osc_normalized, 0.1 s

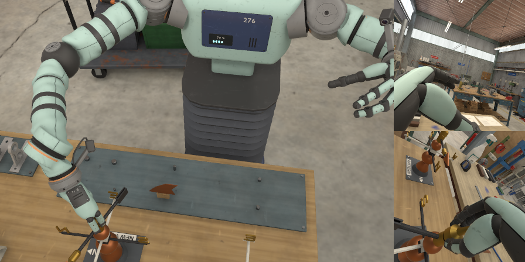R 631 -257 222, -1 -1 -100, 73 68 -1, 18, tips 13 24 104, 21 53 105, 5 55 105. L 505 196 565, 34 -89 -29, -88 -20 -42, 81, tips 13 10 103, 18 -89 104, 3 -89 105. Base. Camera 943 22 997, -61 -9 -79, -15 99 0

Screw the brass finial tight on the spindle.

[-0.003, 0.000, -0.001, 0.003, 0.000, -0.319, 0.93, 0.000, 0.000, 0.000, 0.000, 0.000, 0.000, 0.000, 0.000, 0.000, 0.000, 0.000, 0.000, 0.000, 0.000, 0.000, -1.00, 0.000, 0.000, 0.000, 0.000, 0.000, 0.000, 0.000, 0.000, 0.000, 0.000, 0.000, 0.000]
